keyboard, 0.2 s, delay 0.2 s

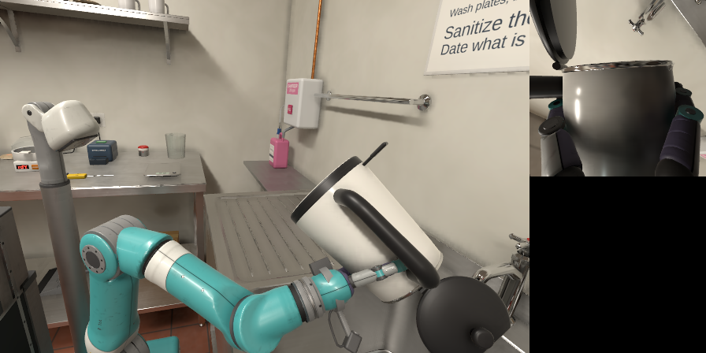R 209 252 364, 92 -31 26, -1 63 78, 106, tips 0 -64 121, 10 65 122, -10 69 119. Camera 436, 2 31 95, 100 -6 0

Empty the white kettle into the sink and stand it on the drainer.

> x4
